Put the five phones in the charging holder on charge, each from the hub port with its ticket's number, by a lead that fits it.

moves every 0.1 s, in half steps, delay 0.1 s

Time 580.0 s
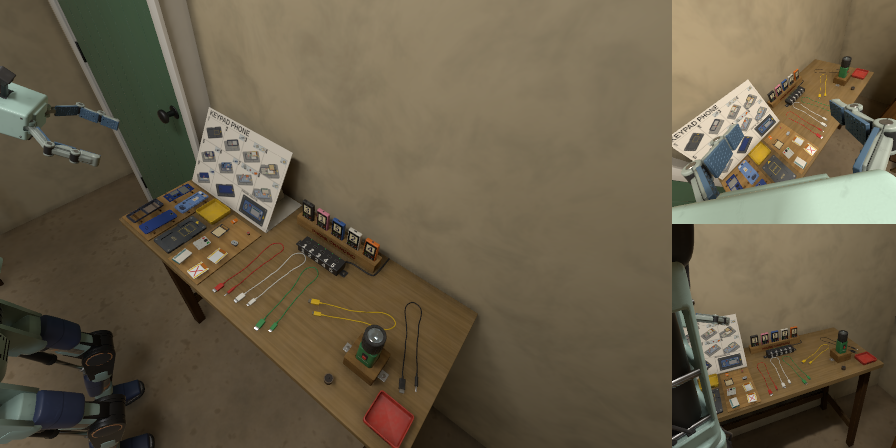C547 R379609406585550516521495402138e298535319

hold
B502500504
B508498516
B516497532
B523496546
B529495558
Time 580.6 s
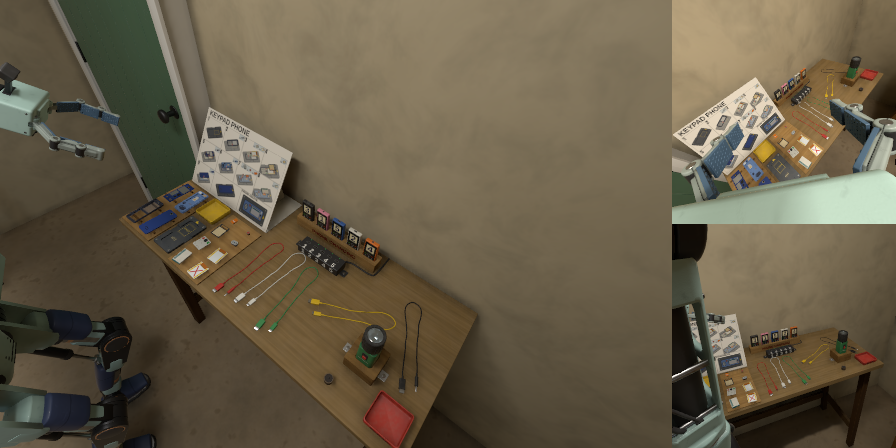C547 R378609415584550523529495404138e304535322

B533495565
B534495569
B533495567
B531495563
B527496555
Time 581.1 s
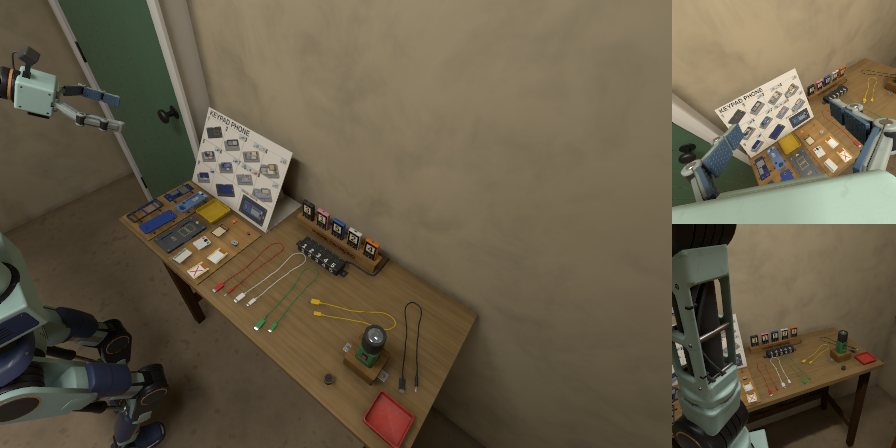C547 R370609441575550543552495415138e322535332

B522497544
B515498529
B507499514
B501499503
B499497499
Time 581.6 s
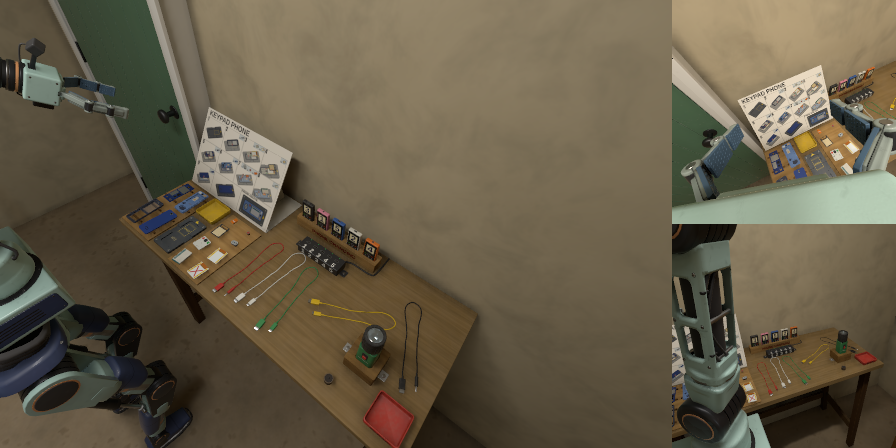C547 R365609450571550550560495420138e328535337

B500494500
B501491500
B501488500
B501485500
B502483501
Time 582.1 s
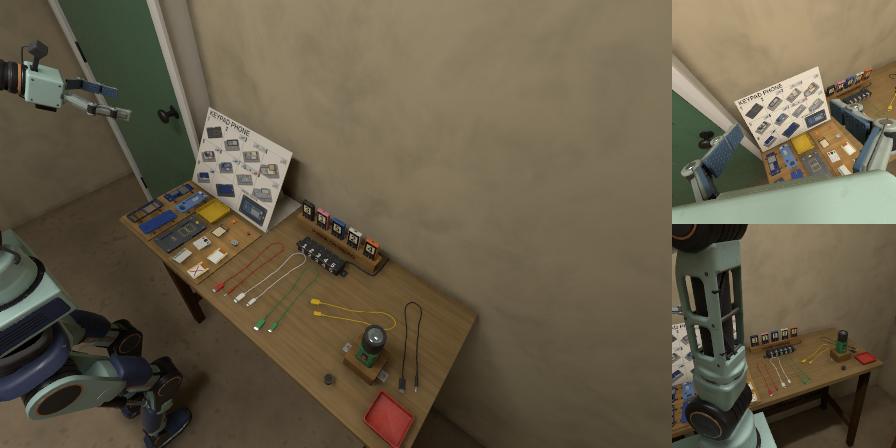C547 R370609447571550550560495420138e333535334

B502480501
B502478500
B502476500
B502474500
B502471500
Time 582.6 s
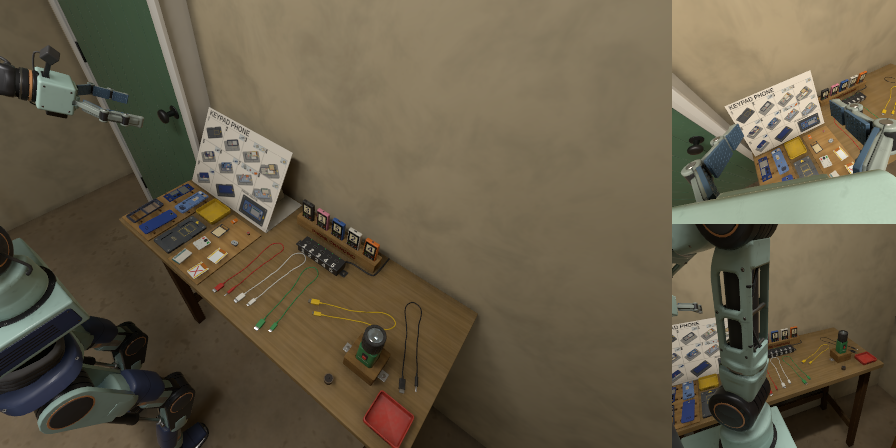C547 R380609440571550550560495420138e343535327

B502470500
B503468501
B503466501
B503465500
B503464500
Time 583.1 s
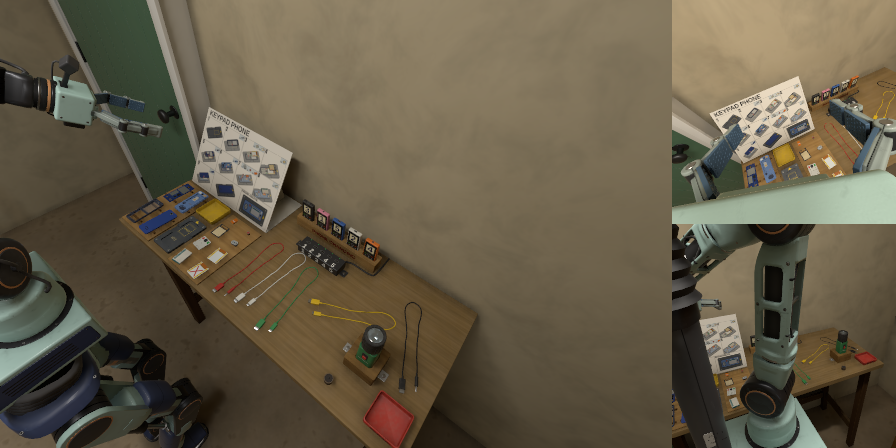C547 R395609430571550551560495420138e359535317

B503463500
B503462500
B503462501
B503461501
B503460500
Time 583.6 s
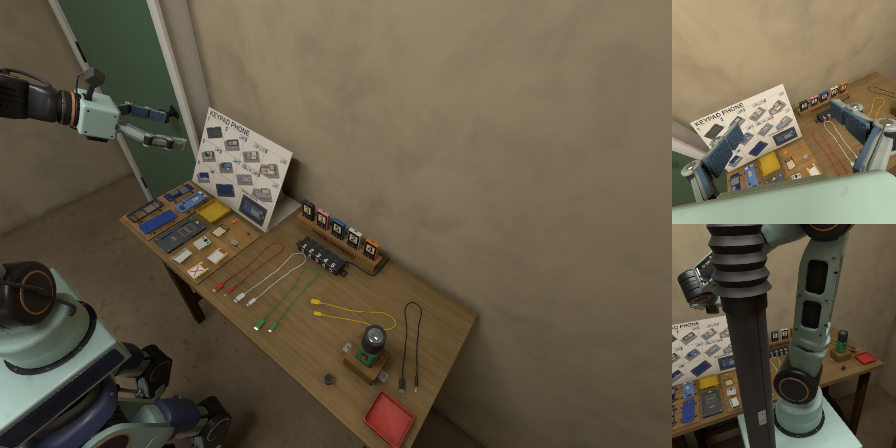C547 R413609419571550551561495421138e376535305

B503461500
B503461500
B503462501
B503463501
B503463500
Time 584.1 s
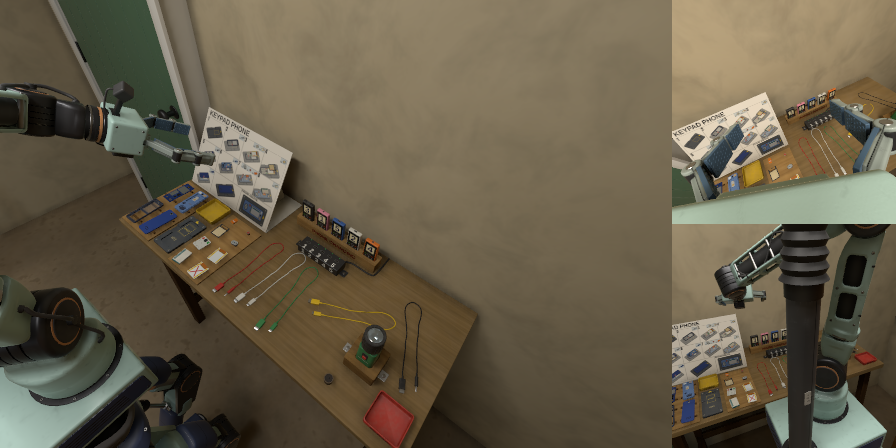C547 R432609406570550551561495421138e394535294

B503464500
B503466500
B503467500
B502468501
B502471501
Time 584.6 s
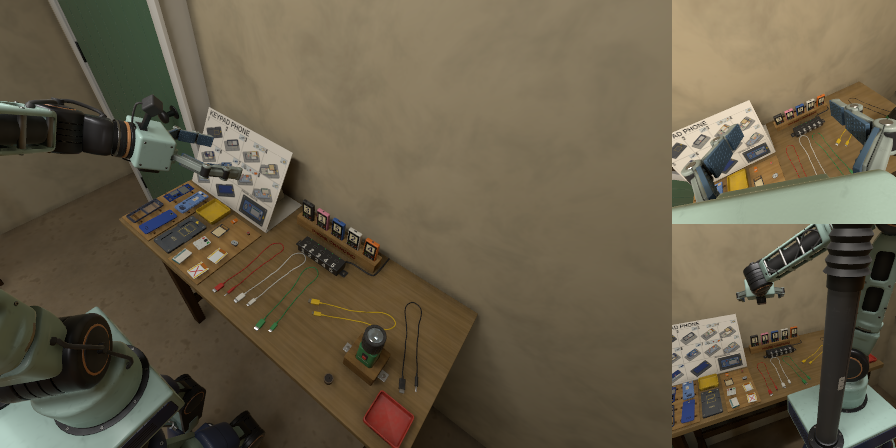C547 R447609397570550551561495421138e410535283

B502473500
B502474500
B502476500
B502479500
B502481500
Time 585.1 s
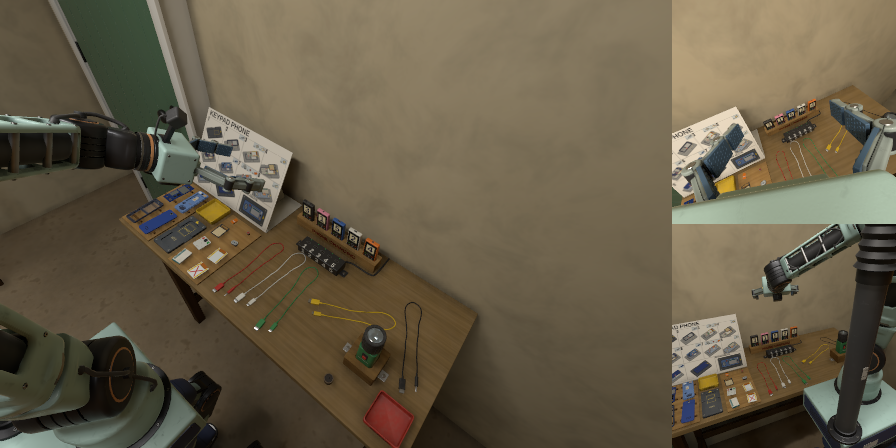C547 R458609389570550551561495421138e422535276

B501484500
B501487500
B501489500
B501492500
B500495500
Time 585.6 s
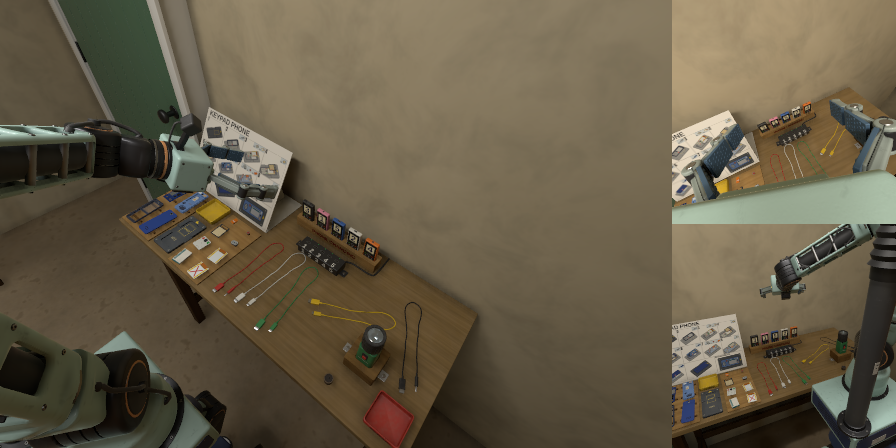C547 R464609386570550551561495421138e428535272

hold
hold
hold
hold
hold
R496504500502502505487
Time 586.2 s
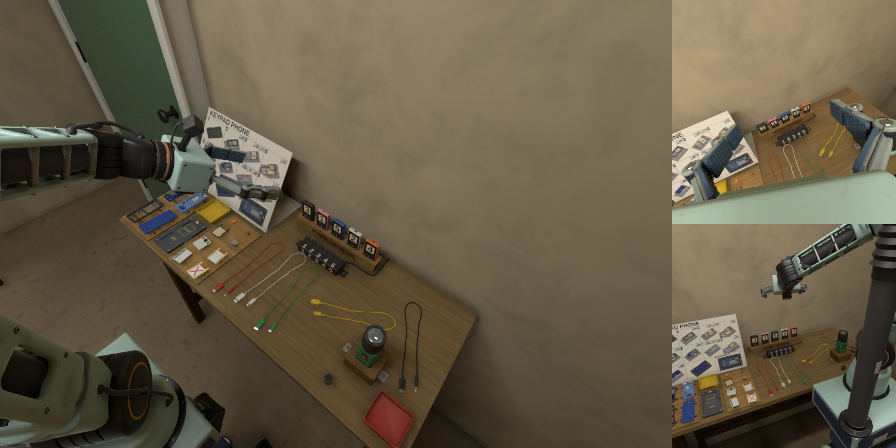C547 R464609385570550551561495421138e428535272

R491512501504506510474
R485524500505514519500
R480536500507520529467
R473550502510530539500
R469560502513540547479
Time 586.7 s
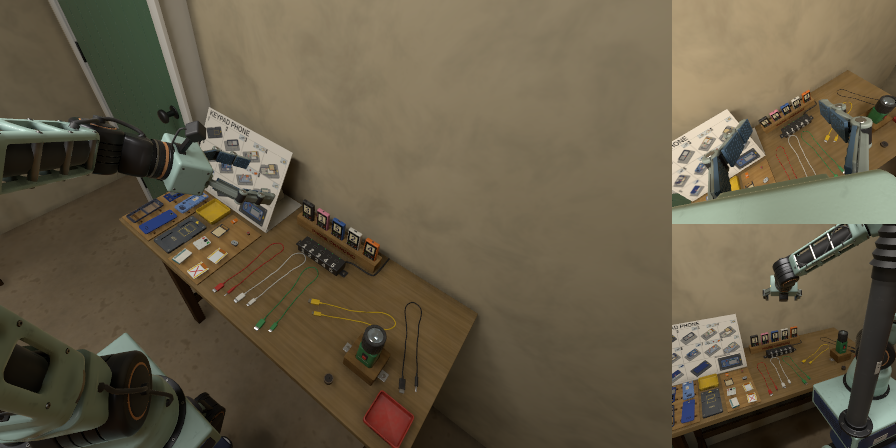C547 R461615385566560545550510414100e427535277

R466568503512548553500
R467570501513558557479
R467568501509564556500
R466570503505568554479
R467572506501570548500e484510578
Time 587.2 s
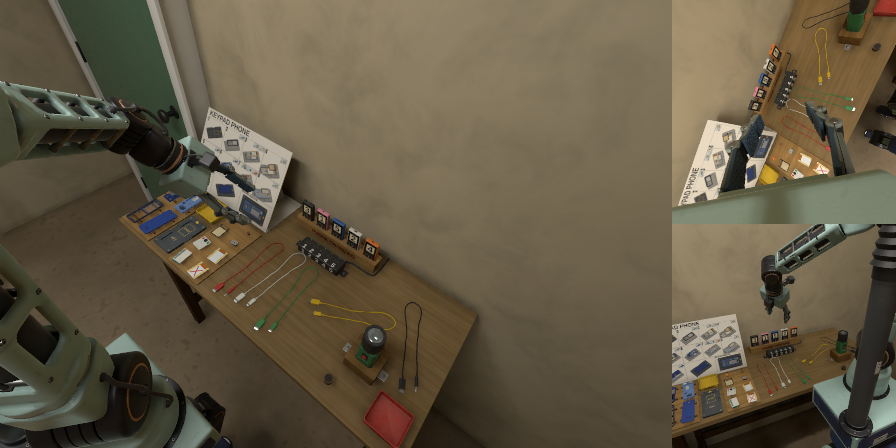C547 R452634386547585521488530406071e424535294

R468572504498574545479e480516583
R466572503494576541500
R469574502489578537480
R471574503483578530500
R471574503480578526488
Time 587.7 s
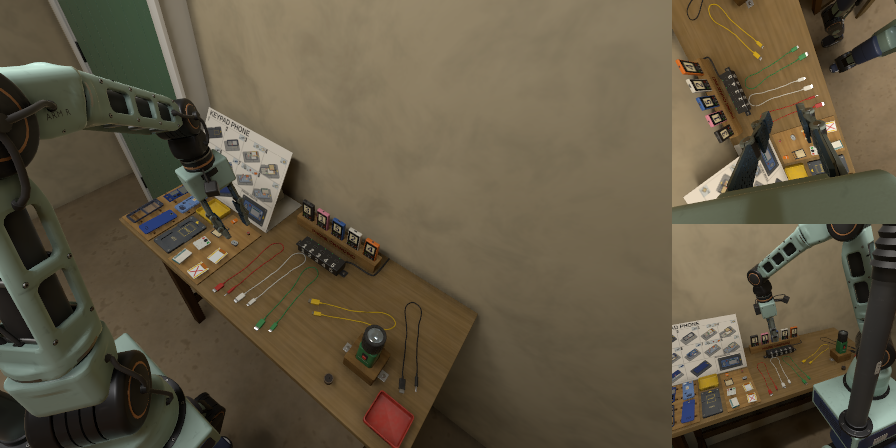C547 R443654386517598492420509441035e421542319

R469576502475578524500
R471576503470578520500
R471578503463576515500
R471580501460574511500
R474578500460566507500
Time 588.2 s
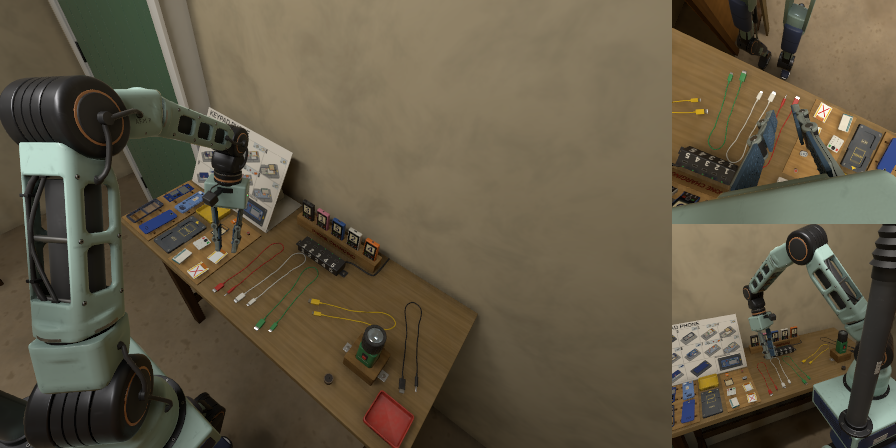C547 R435675387483591463402487513028e425562348

R473578497462556503500
R473578497467546501500e508586562
R475572498474534500500
R480560496481522499500
R487550495487514499500
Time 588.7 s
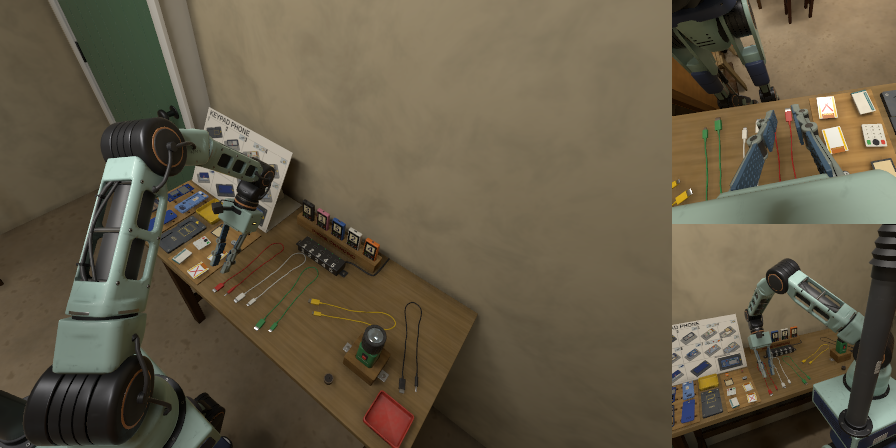C547 R428696386461576448418498558028e428585364

R491534496496508500500
R497518497
R499508497
hold
R500500500500500500500
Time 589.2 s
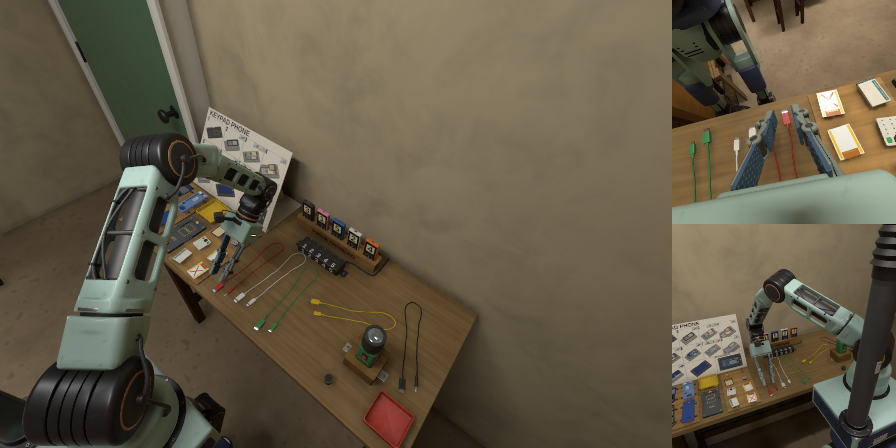C547 R426703385459574447421500562028e428588366

hold
hold
R500504500
R500508500
R501514498
R500520496
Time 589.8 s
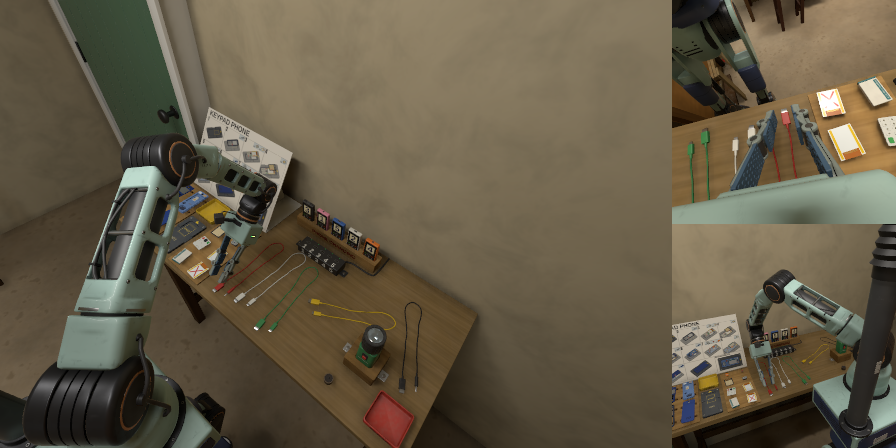C547 R426704385459574447421500562028e428589366

R499528493
R500532496500498500500
R501528498
R501524498
R499516497
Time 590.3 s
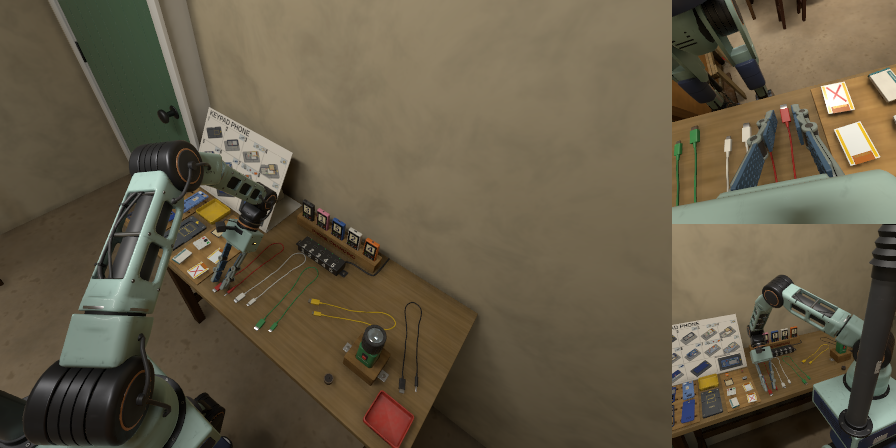C547 R426712384459574447421500561028e429594368

R498510499
R500504500
hold
R500504500500500500472
hold
hold
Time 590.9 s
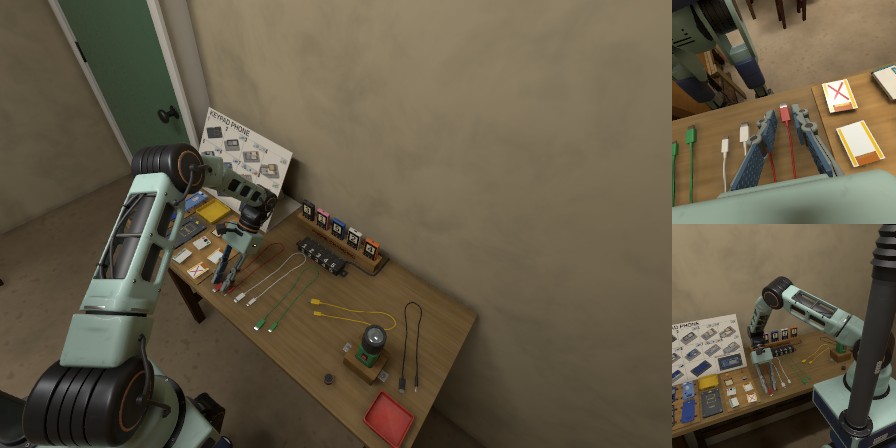C547 R427713384459574447421501561022e429595368

hold
hold
hold
hold
hold
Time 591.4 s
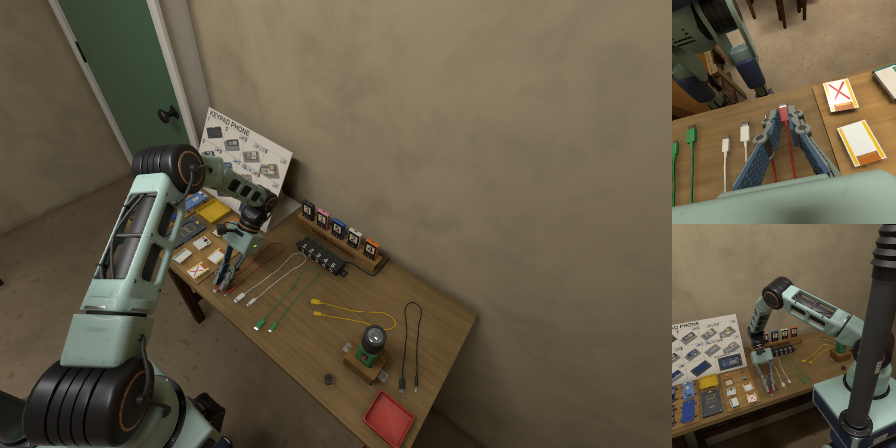C547 R427713384459574447421500561015e429595368

R497492501
R499478502503500499500
R509456504507500494500
R524436510514500488500
R542418518524500480500e475404450
R556408526533500473500e468388432
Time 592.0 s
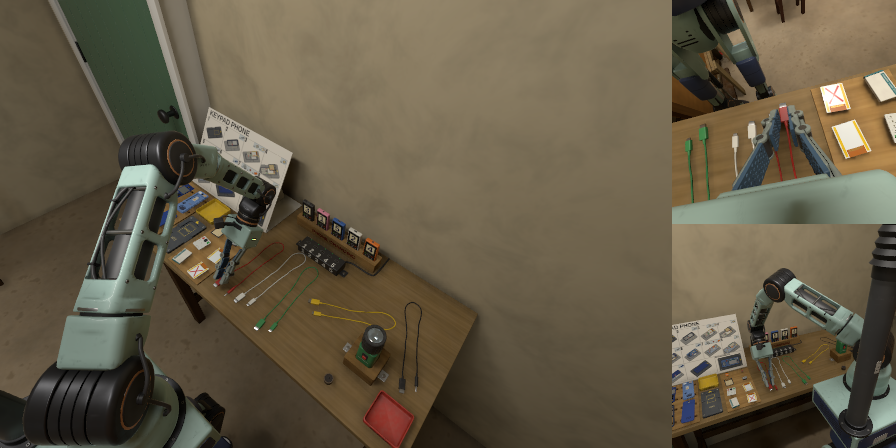C547 R430702385464581453421500561015e426579361

R567410532543498466500e467388419
R578418537547498461500e468398411
R586430543549500460500e475416416
R591446547548500459500
R597466552548498457500
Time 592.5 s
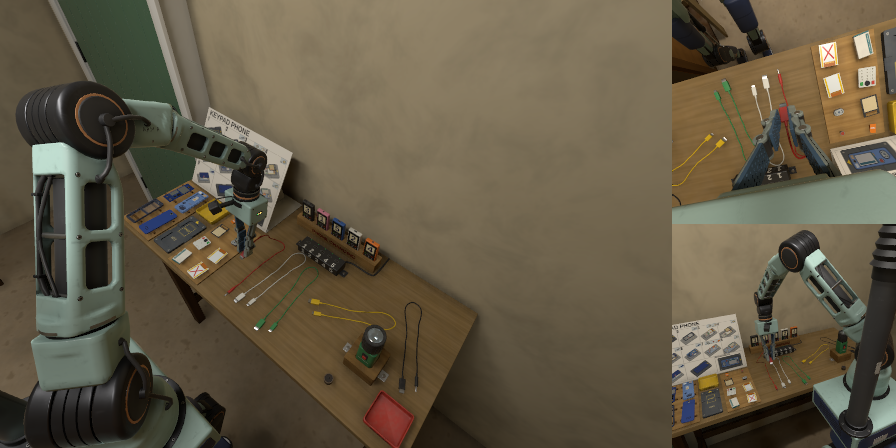C547 R451680396495600494421500561015e419554339

R598486556550498458500
R599510559550500458500
R595532558550500458500
R587556556548500459500
R575570549541500465500
